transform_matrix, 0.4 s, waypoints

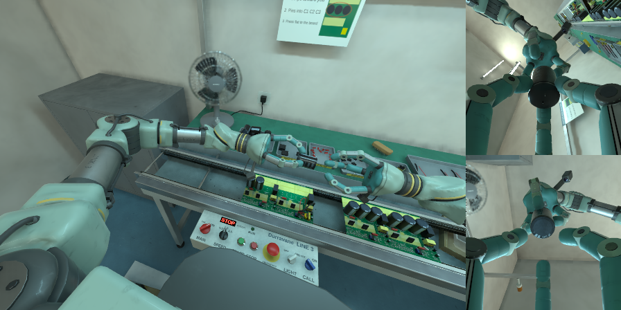R 510 -60 332, -2 100 -1, -86 -1 50, 41, tips 0 -29 147, 25 14 147, -25 14 147. L 510 28 324, -1 -100 -1, 26 1 -97, 29, tips 0 23 146, 19 -11 146, -20 -11 146. Base. Head 22 42. Camera 104 75 670, 68 26 -68, 38 -93 3
right matrix: -0.504 -0.864 -0.017 0.510 -0.021 -0.008 1.000 -0.060 -0.863 0.504 -0.014 0.332; gripper: 0.041; thumb: 0.000 -0.029 0.147; index: 0.025 0.014 0.147; middle: -0.025 0.014 0.147
left matrix: -0.966 0.258 -0.005 0.510 0.008 0.010 -1.000 0.028 -0.258 -0.966 -0.012 0.324; gripper: 0.029; thumb: 0.000 0.023 0.146; index: 0.019 -0.011 0.146; middle: -0.020 -0.011 0.146
base: 0.000 0.000 0.000
head: 0.385 0.734

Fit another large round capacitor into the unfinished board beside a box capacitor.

right matrix: -0.504 -0.864 -0.016 0.509 -0.020 -0.007 1.000 -0.062 -0.864 0.504 -0.013 0.333; middle: -0.025 0.015 0.147
left matrix: -0.966 0.258 -0.006 0.509 0.009 0.011 -1.000 0.026 -0.258 -0.966 -0.013 0.325; gripper: 0.014; thumb: 0.000 0.007 0.139; index: 0.000 0.000 0.136; middle: 0.000 0.002 0.135
base: 0.003 -0.001 0.118
head: 0.384 0.734
